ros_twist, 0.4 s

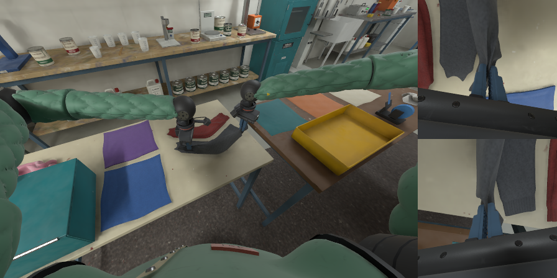R 661 -226 96, 0 0 -100, 70 71 0, 4. L 564 45 99, 0 0 -100, -99 13 0, 6. Base. Head -5 48. Camera 135 -8 619, 66 -6 -75, -9 -100 0

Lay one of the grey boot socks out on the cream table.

right_twist: {linear: {x: 0.056, y: 0.025, z: -0.054}, angular: {x: 0.00, y: 0.00, z: 0.00}}
right_gripper: {position: 0.000}
left_twist: {linear: {x: 0.056, y: 0.024, z: -0.055}, angular: {x: 0.00, y: 0.00, z: 0.00}}
left_gripper: {position: 0.005}
cmd_vel: {linear: {x: 0.000, y: 0.000}, angular: {z: 0.000}}
head: {pan: 0.00, tilt: 0.00}
